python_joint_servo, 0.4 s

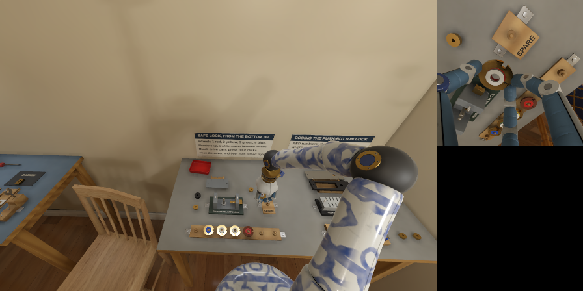R joints 42 46 50 110 -49 48 -152, 498 -31 99, 1 -1 -100, -99 -12 -1, 29, tips 0 -50 147, 8 5 145, -8 4 146. Torso joints 570. Base. Camera 25 154 805, 77 3 -64, 4 -100 0
arm.servo_j([0.738, 0.797, 0.878, 1.925, -0.848, 0.833, -2.651])
arm.gripper.move(0.029)
arm.move_thumb(0.000, -0.050, 0.147)
arm.move_index(0.008, 0.005, 0.145)
arm.move_middle(-0.008, 0.004, 0.146)
torso.move(0.570)
base.move(0.000, 0.000, 0.000)

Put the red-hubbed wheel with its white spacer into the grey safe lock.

arm.servo_j([0.560, 0.765, 0.878, 1.980, -0.841, 0.804, -2.447])
arm.gripper.move(0.014)
arm.move_thumb(0.000, -0.040, 0.146)
arm.move_index(0.005, -0.003, 0.142)
arm.move_middle(-0.003, -0.002, 0.142)
